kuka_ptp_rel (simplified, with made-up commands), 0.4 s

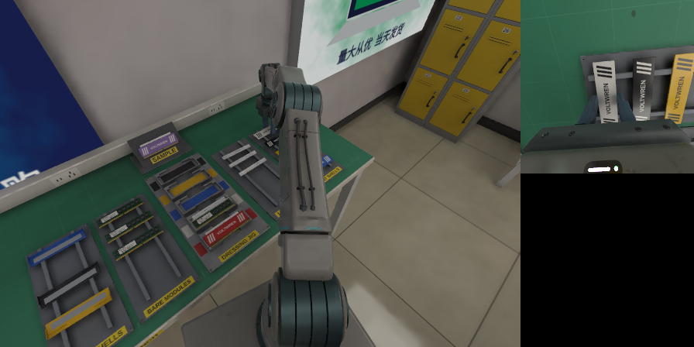R joints 28 64 12 50 -12 66 58, 697 -273 23, 0 0 -100, -97 -23 0, 34. Torso joints 520. Base. Camera -7 115 673, 59 -29 -76, -44 -90 0

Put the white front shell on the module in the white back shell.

PTP_REL {A1 0.80, A2 -7.44, A3 2.32, A4 9.67, A5 -1.48, A6 -1.78, A7 2.84}
GRIP(24.5)
